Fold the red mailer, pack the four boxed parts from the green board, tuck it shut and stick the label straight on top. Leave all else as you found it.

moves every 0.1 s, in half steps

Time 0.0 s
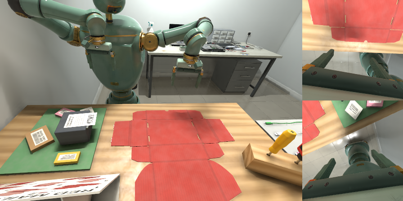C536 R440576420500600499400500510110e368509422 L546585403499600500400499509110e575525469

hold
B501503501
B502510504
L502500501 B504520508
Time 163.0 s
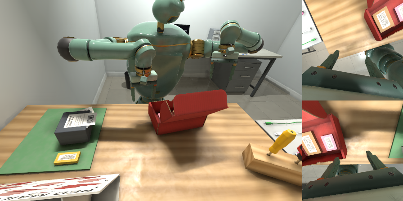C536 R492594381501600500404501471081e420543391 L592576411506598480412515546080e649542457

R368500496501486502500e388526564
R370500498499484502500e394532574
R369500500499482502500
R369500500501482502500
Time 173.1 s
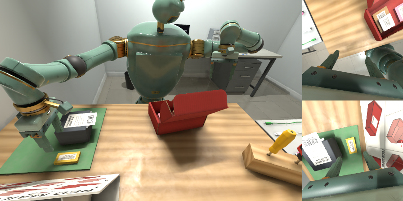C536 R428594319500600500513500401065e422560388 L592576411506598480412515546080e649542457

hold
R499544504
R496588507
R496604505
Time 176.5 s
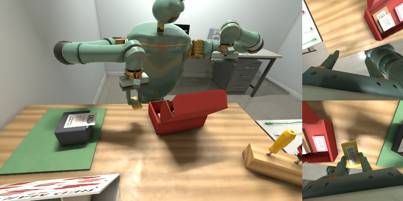C536 R489594376499600499408499461038e418546391 L592576411506598480412515546080e649542457

R612516544502526499500e598490463
R620520524501512498500e610506465
R625522513e614512472
R616522508
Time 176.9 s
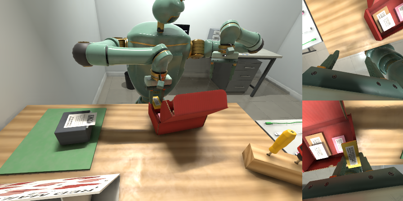C536 R514598382499600500404499473038e442545383 L592576411506598480412515546080e649542457

R573514506
R526506505
hold
hold
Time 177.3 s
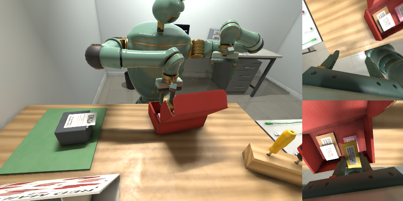C536 R523600382500600500404500473038e451546383 L592576411506598480412515546080e649542457

R504536495
R505572489
R504580493
R502568499e501556498
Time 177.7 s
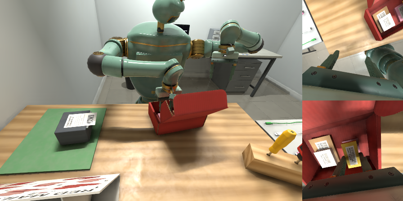C536 R524613381500600500404500472038e452554382 L592576410506598480412515546080e649542457

R499548502
R499528502
R499512502
R500506500500500500511
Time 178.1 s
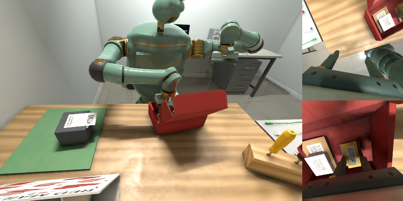C536 R524619381500600499404500472038e452560382 L592576411506598480412515546080e649542457

hold
hold
hold
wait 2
R499458502
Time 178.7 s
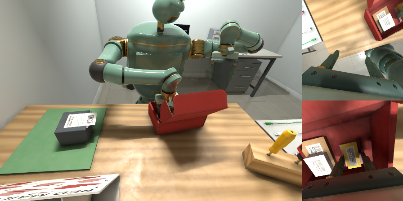C536 R524619381500600500404500473049e452561382 L592576411506598480412515546080e649542457

R498412506
R490390514
R471394521502500501489e470424510
R429426509e430454513
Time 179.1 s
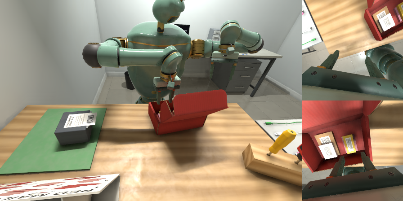C536 R519597383500600500404500473049e448545383 L593576411506598480412515546080e649542457

R390464494500500500478e391486519 L498498491501504498508
R377484478501500496500 L500486450500524494500
R387490458505500491464 L504472405501544490510
R426494423509498476500 L506468383502552486500
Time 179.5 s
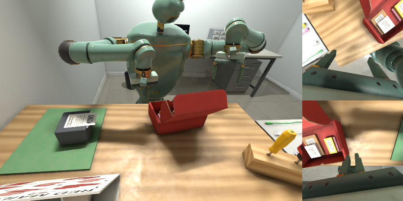C536 R495593376507600502404507472013e423545389 L593572397507598479426519564097e647541450

R466496393510492463493 L505466379500554485508
R503500380508476457500 L505466381500556485500
R532506380505460454494 L502468384499554487505
R545512392500450456500 L485476398499544489500
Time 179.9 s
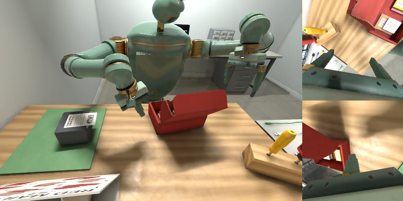C536 R497594351537592514420539454000e421559389 L593565371507597478459523588110e638539432

R550514404497448458500 L466484414496536491500
R540512432497460468500 L441490431496524493500
R520508472496480484500 L408498449497512497500
L394504464
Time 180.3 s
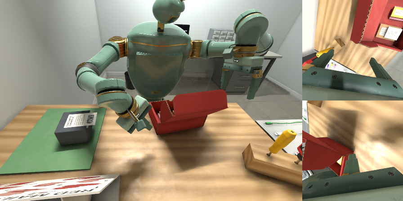C536 R504597339549584524442552437000e436565384 L577565357507597476474525593110e625538417

L397504473
R502498501 L407502476
L412502475e431496458
L413508477500500500500e429504459
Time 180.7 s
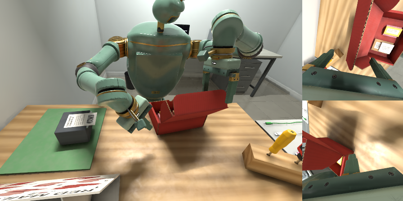C536 R504597339549584523442551437000e436565384 L557566351507597476474525593110e610535407

L414520480506500502500
L435540488513500506500
L465566498523500508500
L483560516523500508500
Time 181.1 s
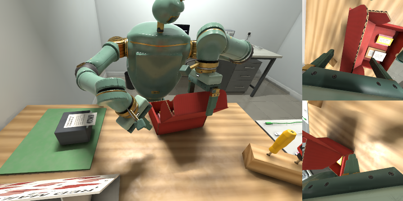C536 R504597339549584523442551437000e436566384 L546577349503599489473511596110e598539400

L485522539513500506500
L482492555504500501495
L483484560502500501500
L484486558504500501496
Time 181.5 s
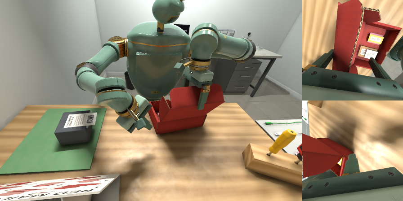C536 R504596339549584523442551437000e436566384 L542576361502600493473507596101e601538401

L482486557504500501500
L481486559504500501500
L483488560506500502500
L483496560508500502500e507492506
